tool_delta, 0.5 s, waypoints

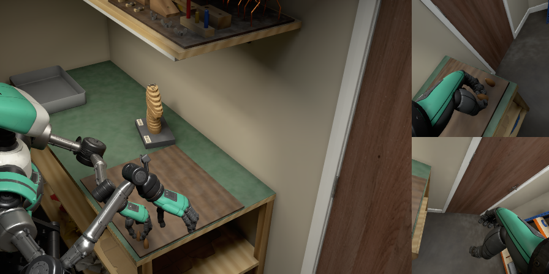R -54 970 995, 1 100 1, 100 -1 5, 61, tips 15 9 124, 21 85 126, 4 85 125, -12 86 122, -28 88 109. L -194 1215 1183, 0 100 0, -100 0 -9, 11, tips 15 -32 124, 24 -57 126, 7 -58 126, -10 -40 62, -21 -40 56. Base. Camera 1248, 2 56 83, 100 -3 0

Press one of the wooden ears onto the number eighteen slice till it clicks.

R500500500500500500501t500499500i500500500m500500500r500500500l500500500 L499500469500500498489t501490497i499505498m500506497r500499495l500499496 B500500500
